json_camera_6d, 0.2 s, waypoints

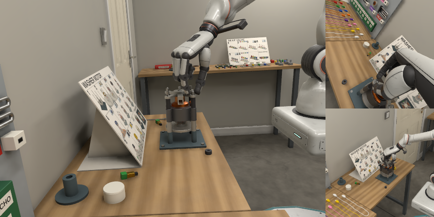R 99 -64 844, 1 97 23, -85 13 -51, 7, tips 21 47 177, 22 87 178, 9 63 103, -14 57 93, -31 56 84. Base. Camera 1165, -6 -96 -27
{"arm": {"position": [0.099, -0.064, 0.844], "rotation": [0.530, 0.195, -0.825, -0.848, 0.129, -0.514], "gripper": 0.007, "thumb": [0.021, 0.047, 0.177], "index": [0.022, 0.087, 0.178], "middle": [0.009, 0.063, 0.103], "ring": [-0.014, 0.057, 0.093], "little": [-0.031, 0.056, 0.084]}, "base": [0.000, 0.000, 0.000]}

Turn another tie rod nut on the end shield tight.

{"arm": {"position": [0.099, -0.063, 0.844], "rotation": [0.743, 0.144, -0.654, -0.669, 0.177, -0.722], "gripper": 0.007, "thumb": [0.021, 0.047, 0.177], "index": [0.023, 0.087, 0.178], "middle": [0.009, 0.062, 0.105], "ring": [-0.014, 0.057, 0.094], "little": [-0.030, 0.056, 0.084]}, "base": [0.000, 0.000, 0.000]}
